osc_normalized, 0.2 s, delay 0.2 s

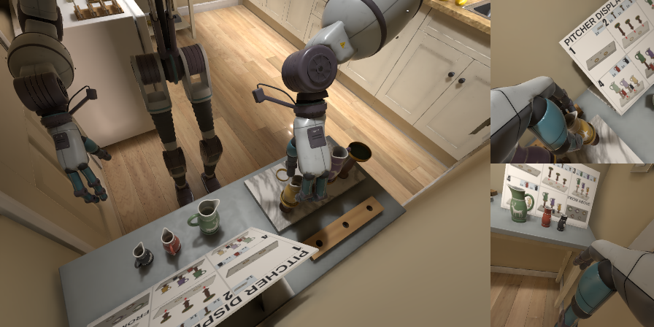R 300 -319 25, 10 20 -97, 97 -25 5, 119, tips 21 -14 152, 30 130 154, 6 130 155. L 606 124 157, 2 0 -100, -99 14 -2, 46, tips 21 -25 153, 30 -92 155, 6 -90 155. Base. Camera 792 -145 640, -49 30 -82, 44 89 7

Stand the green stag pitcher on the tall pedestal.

[0.000, 0.000, 0.000, 0.000, 0.000, 0.000, -1.00, 0.000, 0.000, 0.000, 0.000, 0.000, 0.000, 0.000, 0.000, 0.000, -0.025, -0.129, 0.138, -0.002, -0.003, 0.021, -0.20, -0.003, 0.012, 0.001, 0.000, -0.014, 0.001, 0.000, -0.016, 0.002, 0.000, 0.000, 0.000]
